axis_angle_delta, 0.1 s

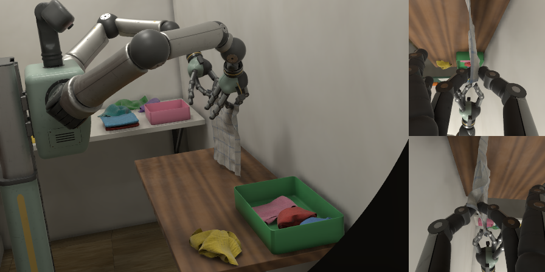R 593 -170 272, 14 54 -83, -99 5 -14, 0, tips 0 -10 146, 23 83 143, 0 7 148, -23 84 143. L 589 57 275, 11 -66 -75, 99 3 12, 0, tips 0 10 146, 23 -78 145, 0 -5 149, -23 -78 145. Base. Camera -3 -1859 686, 27 92 -27, 95 -30 -9

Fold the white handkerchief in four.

right position: 0.4 0.0 -1.2; rotation: 0.66 0.75 0.07 0.4; thumb: 0.0 1.2 -0.5; index: 0.0 0.5 -0.4; middle: 0.0 -1.8 -0.8; ring: 0.0 0.5 -0.3
left position: 0.4 0.1 -1.2; rotation: -0.11 0.92 0.38 0.8; gripper: 0.0; thumb: 0.0 -1.1 -0.4; index: 0.0 -0.1 0.0; middle: 0.0 1.8 -0.9; ring: 0.0 0.0 0.0
base: 0.0 0.0 0.0
